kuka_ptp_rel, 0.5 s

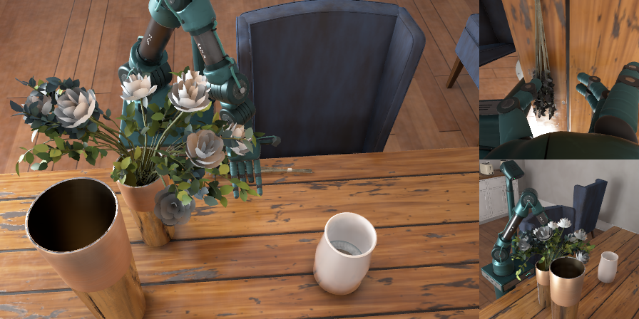R joints -45 24 136 -4 15 48, 285 299 58, 0 11 -99, 100 -4 0, 60, tips 0 -40 144, 35 99 132, 12 38 147, -12 38 147, -35 103 129. Camera 1172 223 1197, -63 4 -78, 7 100 -1

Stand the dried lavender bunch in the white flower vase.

PTP_REL {A1 -3.28, A2 0.96, A3 4.46, A4 0.65, A5 -5.37, A6 5.57}
GRIP(56.0)
SET_thumb({thumb_x 0.0, thumb_y 2.4, thumb_z -0.1})
SET_index({index_x 0.0, index_y -1.2, index_z 1.2})
SET_middle({middle_x 0.0, middle_y -1.6, middle_z -0.1})
SET_ring({ring_x 0.0, ring_y -1.5, ring_z -0.1})
